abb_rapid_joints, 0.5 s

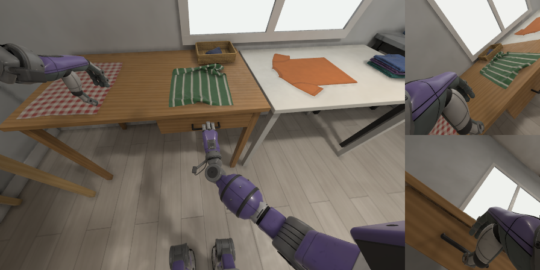R joints 35 11 -39 80 -100 -40 115, 569 -64 737, 84 -1 -54, 54 0 84, 40, tips 15 19 124, 21 74 126, 4 74 125, -13 75 122. L joints 80 70 -38 121 62 -66 31, 536 259 1015, 21 -5 -98, -95 24 -21, 52, tips 15 -13 124, 21 -81 125, 4 -80 125, -12 -81 121. Torso joints 390. Base. Head -6 54. Camera 172 -8 1260, 59 -6 -81, -10 -99 0
T_ROB_R: MoveAbsJ [34.5,11.3,-39.4,80.1,-100.5,-40.4,115.4], vmax, fine, tool0;
T_ROB_R: g_MoveTo 39.6;
T_ROB_R: Set_thumb [14.7,19.5,124.3];
T_ROB_R: Set_index [20.9,73.8,125.8];
T_ROB_R: Set_middle [4.1,74.4,125.1];
T_ROB_R: Set_ring [-12.7,74.9,121.8];
T_ROB_L: MoveAbsJ [80.4,69.8,-38.2,120.6,61.8,-65.6,31.1], vmax, fine, tool0;
T_ROB_L: g_MoveTo 52.1;
T_ROB_L: Set_thumb [15.0,-13.3,124.2];
T_ROB_L: Set_index [20.8,-80.5,125.1];
T_ROB_L: Set_middle [4.0,-80.3,125.2];
T_ROB_L: Set_ring [-12.1,-80.8,121.5];
Set_torso [390.4];
Set_base [0.0,0.0,0.0];
Set_head [-6.0,53.9];

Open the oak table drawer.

T_ROB_R: MoveAbsJ [43.3,8.7,-42.8,64.1,-104.6,-42.6,126.6], vmax, fine, tool0;
T_ROB_R: g_MoveTo 40.0;
T_ROB_R: Set_thumb [14.8,19.0,124.6];
T_ROB_R: Set_index [20.9,74.0,125.8];
T_ROB_R: Set_middle [4.1,74.6,125.1];
T_ROB_R: Set_ring [-12.7,75.6,121.7];
T_ROB_L: g_MoveTo 52.3;
T_ROB_L: Set_thumb [15.1,-13.3,124.2];
T_ROB_L: Set_index [20.6,-80.6,125.6];
Set_head [-6.1,54.0];
